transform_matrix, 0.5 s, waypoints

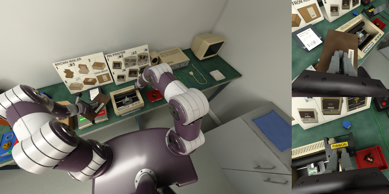R 564 -77 1014, 51 3 -86, 7 -100 0, 13. L 435 275 1055, 52 -45 -72, -65 -76 1, 13. Base. Camera 10 -13 1734, 51 -11 -85, -21 -98 0
right matrix: 0.855 0.073 0.513 0.564 0.064 -0.997 0.034 -0.077 0.514 0.004 -0.858 1.014; gripper: 0.013
left matrix: 0.556 -0.647 0.521 0.435 -0.463 -0.762 -0.453 0.275 0.690 0.011 -0.723 1.055; gripper: 0.013
base: 0.000 0.000 0.000

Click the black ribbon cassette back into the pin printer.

right matrix: 0.893 0.165 0.418 0.487 0.150 -0.986 0.067 0.038 0.424 0.003 -0.906 1.024; gripper: 0.000
left matrix: 0.556 -0.647 0.522 0.435 -0.462 -0.762 -0.453 0.276 0.691 0.011 -0.723 1.056; gripper: 0.000
